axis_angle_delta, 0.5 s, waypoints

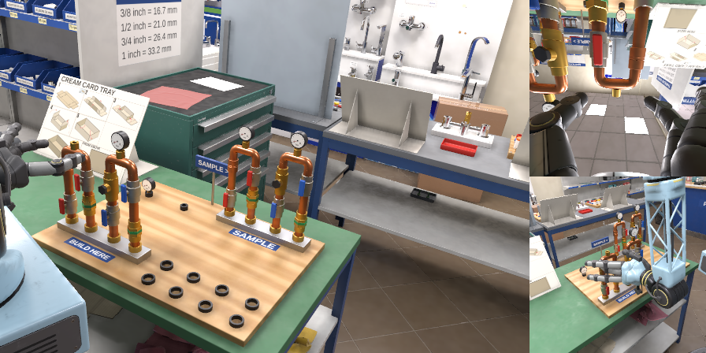R 371 482 263, 96 28 0, -28 96 0, 98, tips 0 -64 176, 30 124 157, 0 57 178, -30 124 157. Base. Camera -1 -558 718, 65 63 -42, 72 -69 9

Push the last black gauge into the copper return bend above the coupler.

position: 6.0 4.0 4.3; rotation: -0.04 0.62 -0.78 26.6; gripper: 6.3; thumb: 0.0 1.5 0.0; index: 0.0 0.1 0.0; middle: 0.0 -2.3 0.0; ring: 0.0 0.1 -0.1
base: 0.0 0.0 0.0
